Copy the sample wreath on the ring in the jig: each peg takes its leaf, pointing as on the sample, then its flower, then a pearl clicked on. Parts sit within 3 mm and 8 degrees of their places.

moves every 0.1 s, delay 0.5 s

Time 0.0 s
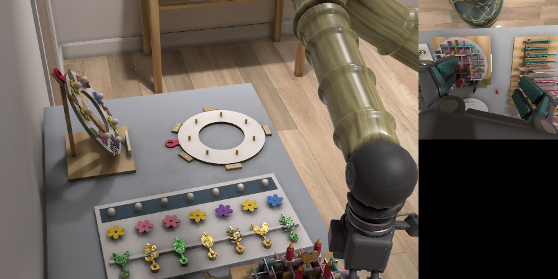C538 R559686392500600500490500400112e553617511

hold
R500499500
R500498500
R500494500
R501490500
R499487501500502500500
R495486502500506500500
R488488505500515500500
R480492510500526500460
R471496514500538500460
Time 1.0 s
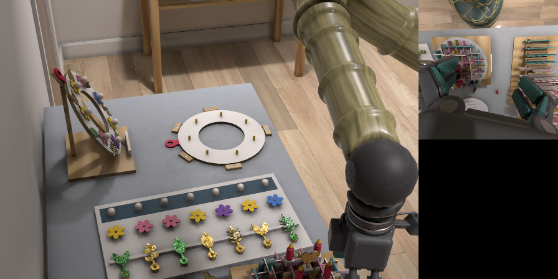C538 R559685392500600500490500400112e553617511

R465498517500547500460
R462500519500551500460
R460499520500552501460
R461500520501553501473e516480504
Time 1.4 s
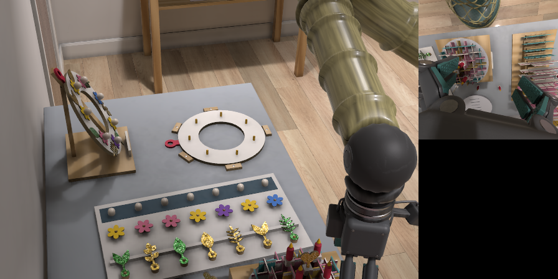C538 R556679393500600500479500402112e555613513

R461500520500553501500e515480500
R460499519500553501500e514483498
R460499520500553500500e512485496
R460500520500554500500
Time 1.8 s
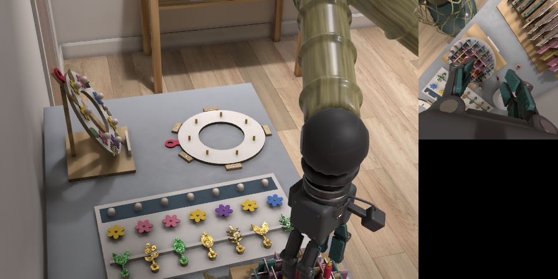C538 R542678400500600500424500435057e560607517

R461500519501553501500
R461501519501553501500
R461500520500553501500
R461500520500553501500e507490483
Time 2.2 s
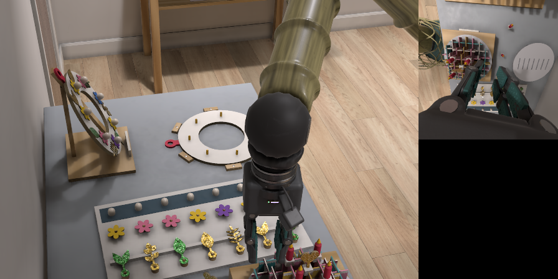C538 R524678408500600500400500509030e566599518

R461500520501552501500
R461500519501553501500
R460500519501553501500
R460501520501553501500
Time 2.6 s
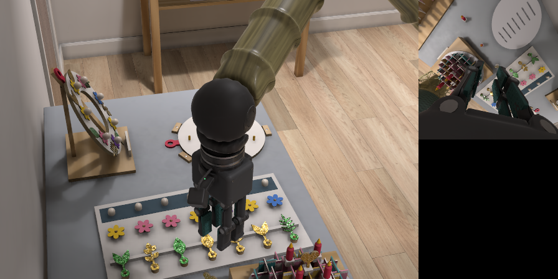C538 R507678416501600500438500578030e570595515

R462502519501553501500e497502475
R464508517500550501500e489511486
R467516516500544502500e479524506
R474529514501534501500e474533517
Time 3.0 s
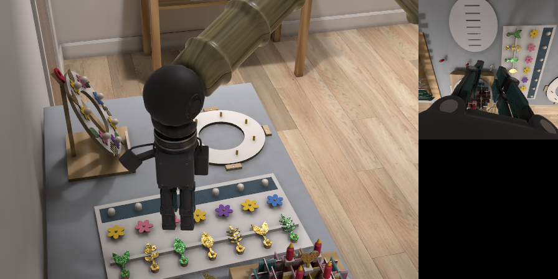C538 R490678425501600500513500599030e571592507

R484537509500522500500e476533519
R493541503500512501500e481527515
R499542500
R500543500
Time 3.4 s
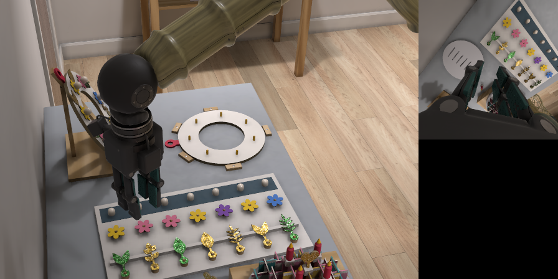C538 R473679432501600500579500561030e568595499

R500543500
R501544500
R501542500
R501537500
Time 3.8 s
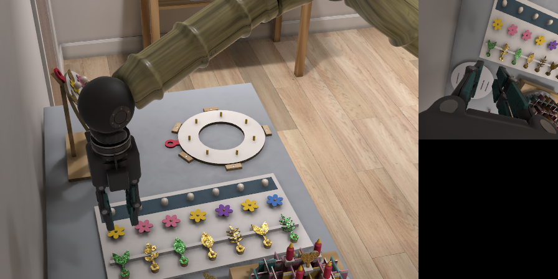C538 R465693437500600500596500529030e558608506

R500530500
R501520500
R501510499
R500503499
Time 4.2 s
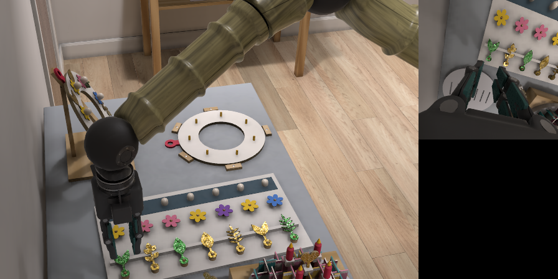C538 R464712437500600501596500528030e554615506

R500501500
hold
hold
hold
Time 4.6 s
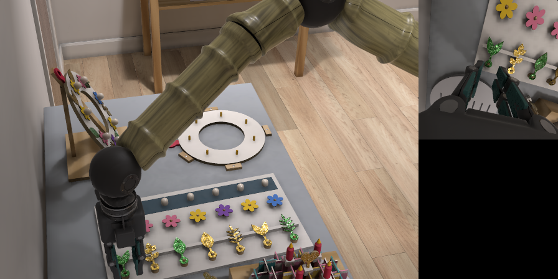C538 R464726437500600500596500528030e550621506

R499503499
R498507498
R498511499
R499511499
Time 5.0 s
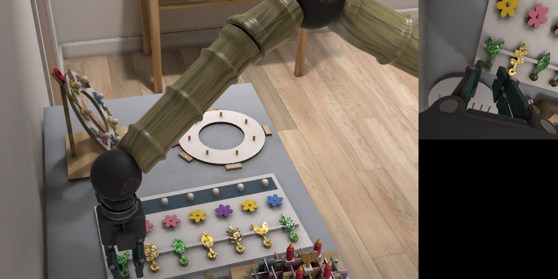C538 R464727437499600500596500528030e550622505

R500510500
R500508500
R500506500
R500504499
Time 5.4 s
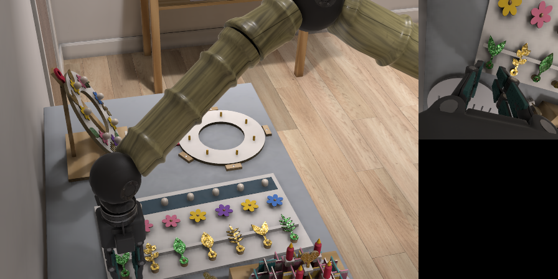C538 R464729436500600500596500528030e549623505

hold
R500501500
R500500501500500500484
hold
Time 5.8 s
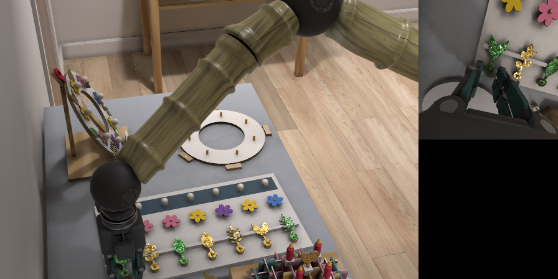C538 R464733436500600501596500528030e548625505

hold
hold
hold
R500500499500500500495
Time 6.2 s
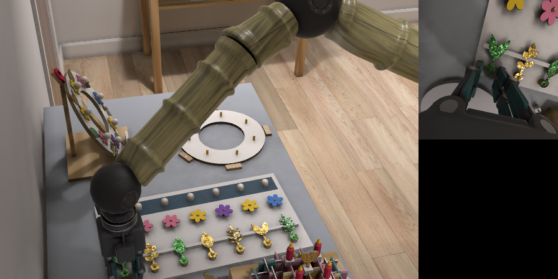C538 R464734436499600500596500528030e548626504

hold
hold
R501497500
R501492500
R500483500
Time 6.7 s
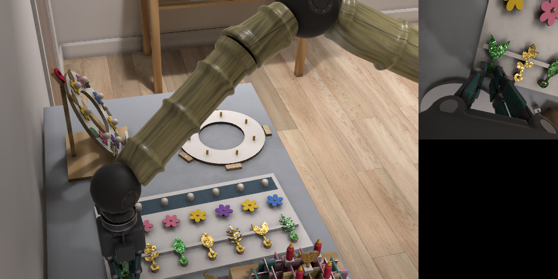C538 R464734436500600500596500528017e548626504

R500475501500499500500
R502470505500496500500e508484505
R506470512500490499500
R513479527500478499500
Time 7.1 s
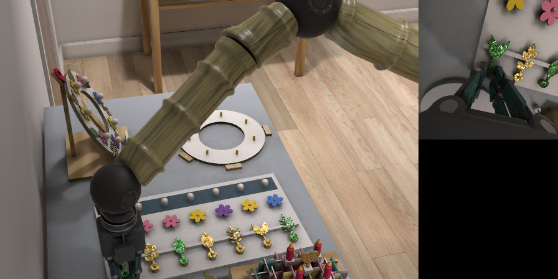C538 R464734436500600501596500528017e548625504

R519489543500467499500
R525496555500458499500
R529498561500451499500
R530499564500449499500
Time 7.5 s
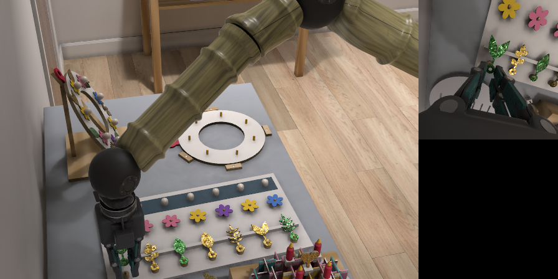C538 R464724437499600500595500531017e551620506

R530499565500448499500
R529500565501448499500
R530499565501448499500
R530499563501450499500
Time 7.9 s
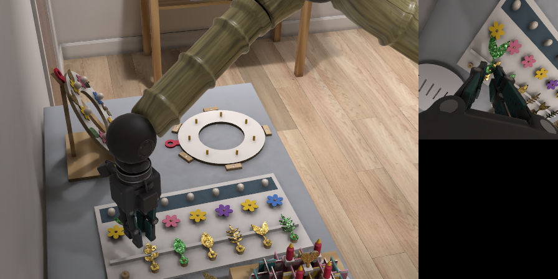C538 R471718454500600500572500570017e556616526

R529500562500451498500
R528500561501451498500
R527501560501452499500
R527500559501453499500
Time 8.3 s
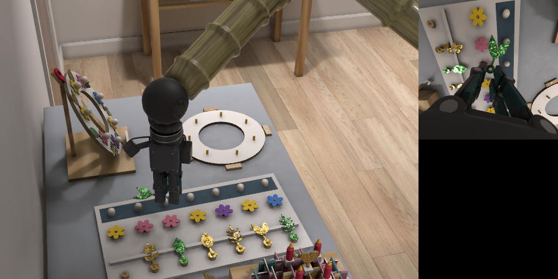C538 R484718482499600500502500600017e567619558

R527500557501455499500
R526500556501455499500
R526499555501456499500
R525499554501457499500
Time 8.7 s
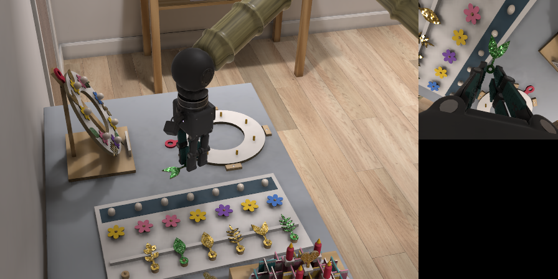C538 R496717509499600500434500575017e583627585

R525500554501457498500
R524502553501458498500
R523504550501461499500
R521507545500465499500
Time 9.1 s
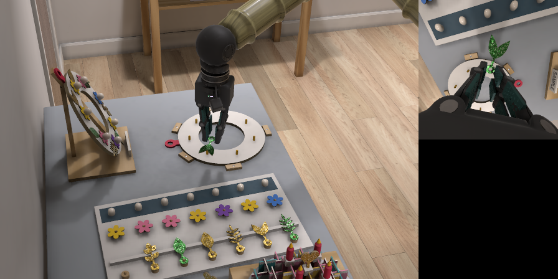C538 R507718534499600500401499516017e601636604

R515511533501474499500
R508514518501485499500
R503513507501493499500
R501511502
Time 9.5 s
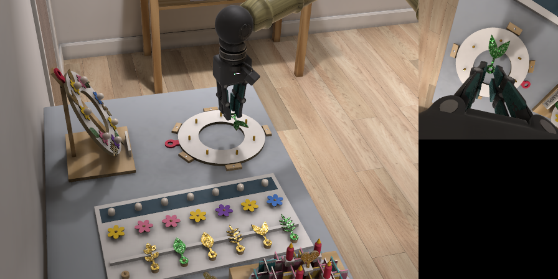C538 R517718557499600500412500453017e620646617

R501507500
R500504499
hold
hold
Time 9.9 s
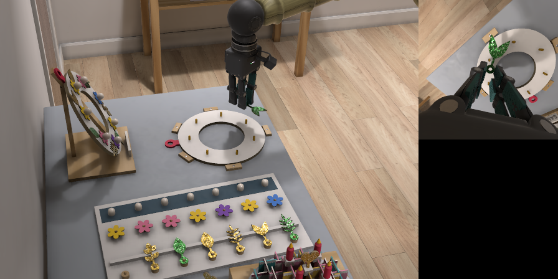C538 R524722571500600500436500423017e632654623

hold
hold
R500500500
R500499499
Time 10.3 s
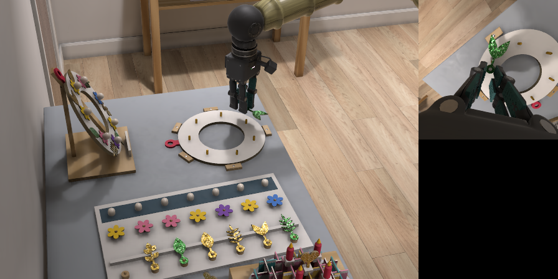C538 R524726572500600500438500422017e632655623

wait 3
R501501498
R501502497
R501504497
R501504497
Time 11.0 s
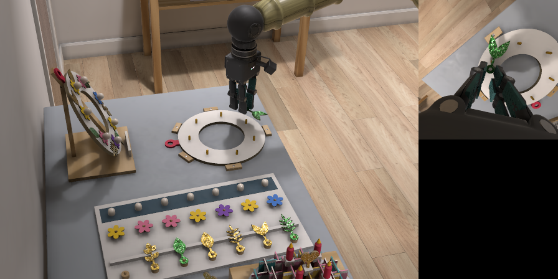C538 R524726572500600501438501422017e631655623

R501505497
R501505498
R501505499
R500505500
R500506500
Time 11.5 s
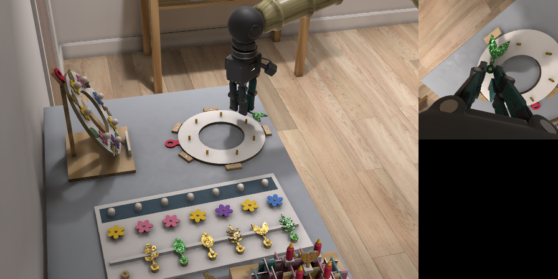C538 R524727571500600501438501422017e631655623

R500506499
R501505499
R501505499
R500505500
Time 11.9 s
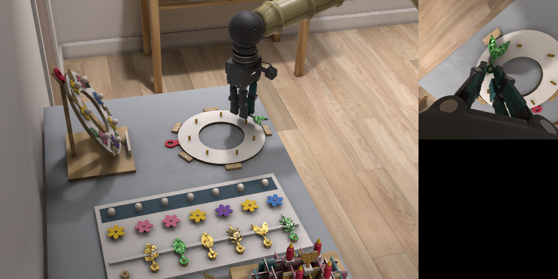C538 R525729570500600501438501422017e631655623

R500505500
R500504499
R500503499
R500502499
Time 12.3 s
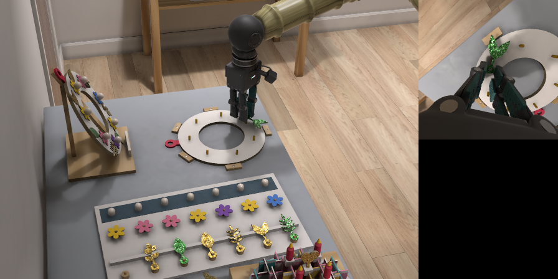C538 R525732571500600501438501422017e631656623

hold
hold
hold
R500499500500500500510
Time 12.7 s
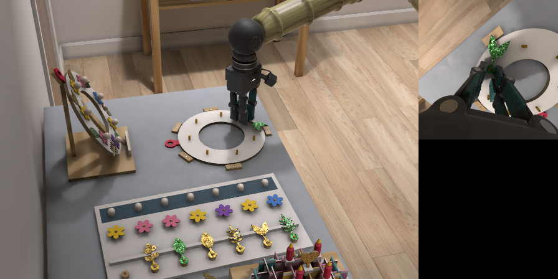C538 R525734571500600500438501422017e630656623

R500500500500500500509
hold
hold
R500499499
hold
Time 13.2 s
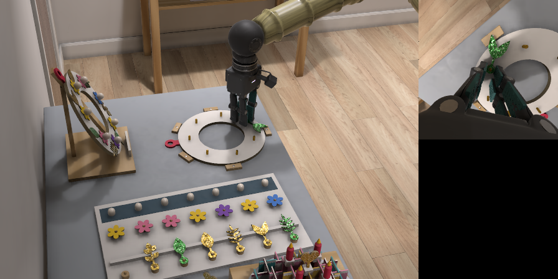C538 R525735570500600500438500422017e630657623

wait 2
R500497499
R500493499500500500504
R500483499
R500475499
R499469495500503500500e501494499
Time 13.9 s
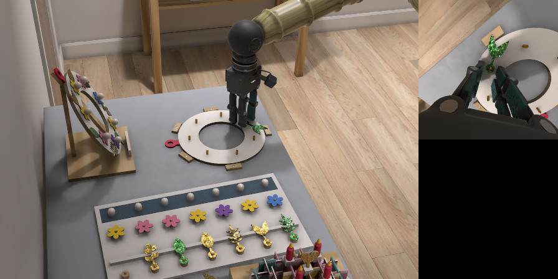C538 R525735571500600500438500422026e630657623

R496469489500508500500e496491497
R491476476500517500500e484485492
R486485463500527500500
R482493452501535500500
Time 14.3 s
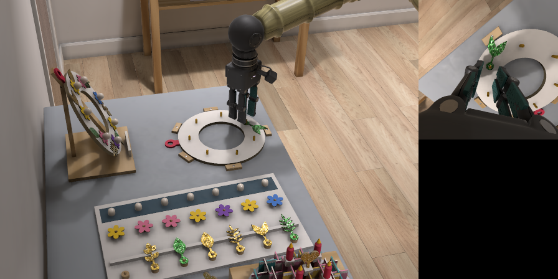C538 R525730570500600500438500422030e631656623

R480497446500539501500
R480500444500540501500
R480500444499542501500
R479500443499543501500
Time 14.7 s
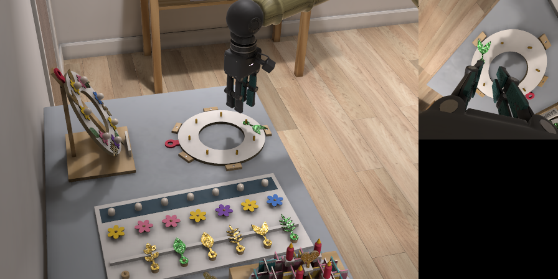C538 R522719563500600500424500435030e628651622

R479500442499543501500
R479500441500544501500
R478500440500545501500
R478500438499545501500
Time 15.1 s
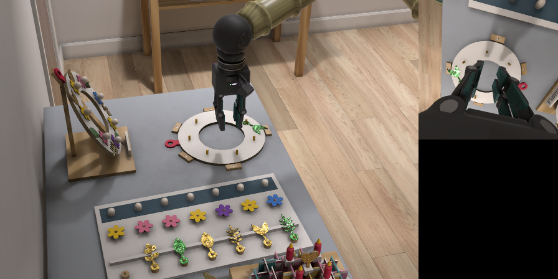C538 R514718541500600501401500487030e612641612

R478500439499546501500
R478500439499546501500
R476500437499547501500
R476500436500548501500
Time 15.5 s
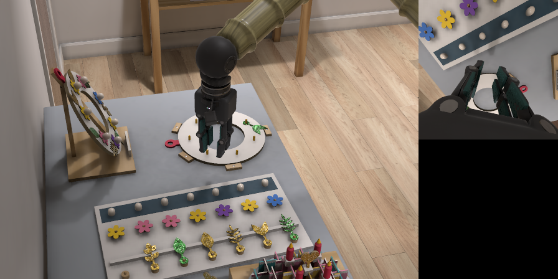C538 R506718516500600501413499550030e593630596

R476500436500548501500
R476500436500548501500
R477501437499547501500
R478504441499544502500
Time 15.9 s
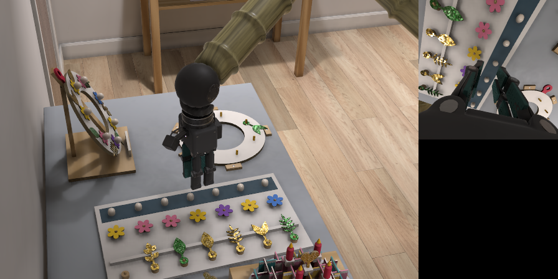C538 R496718489500600501465499594030e576621573

R482508451500537502500
R486513464500528501500
R492517479499517501500
R496518491499508501500
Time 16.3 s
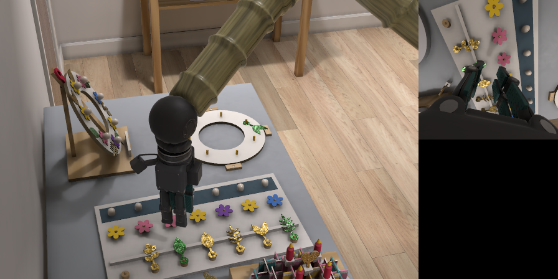C538 R487718461501600501535499594030e563614544

R499515498
R500511500
R500507500
hold
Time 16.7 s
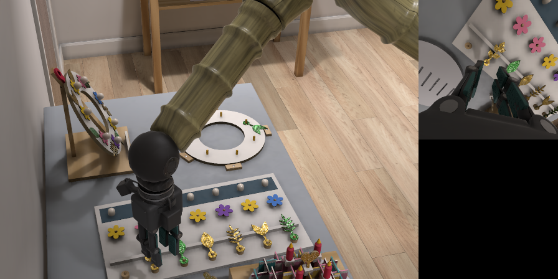C538 R480723442500600501576499566030e556614520

R500501500
hold
hold
hold
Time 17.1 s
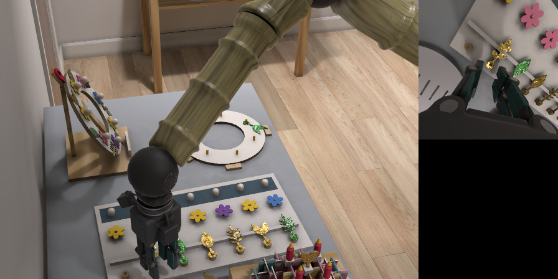C538 R480729441500600500578500562030e554617517

hold
hold
R501500501
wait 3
R500503500
R500507500
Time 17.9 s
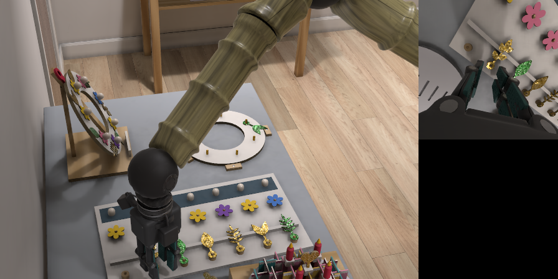C538 R479729441500600500578500563030e553617517

R500509500
R500508500
R501506500
R501504500
hold
